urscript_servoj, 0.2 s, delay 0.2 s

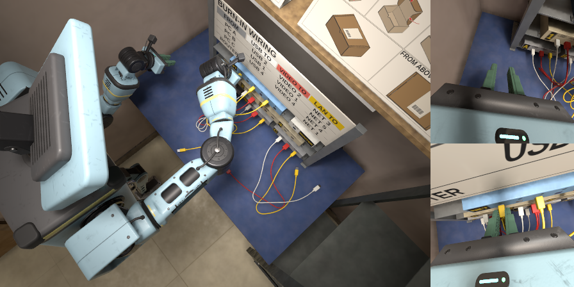R joints 97 4 -93 61 55 -68 66, 663 -11 219, 59 -2 -81, -1 -100 2, 13. L joints 26 2 -3 122 0 -90 3, 511 244 186, 72 0 -70, -1 -100 -1, 24. Torso joints 502. Base. Camera 226 -379 1166, 19 21 -96, 76 -65 0
servoj([1.6892, 0.0765, -1.6286, 1.0700, 0.9519, -1.1821, 1.1470]) # right
rq_move(225) # right
servoj([0.4498, 0.0376, -0.0509, 2.1259, 0.0056, -1.5777, 0.0556]) # left
rq_move(200) # left
set_torso([0.502])
set_base([0.000, 0.000, 0.0000])

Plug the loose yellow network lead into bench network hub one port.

servoj([1.6881, 0.0852, -1.6271, 1.0928, 0.9413, -1.1903, 1.1607]) # right
rq_move(240) # right
servoj([0.4511, 0.0376, -0.0507, 2.1255, 0.0059, -1.5780, 0.0555]) # left
set_base([0.001, 0.000, 0.0001])
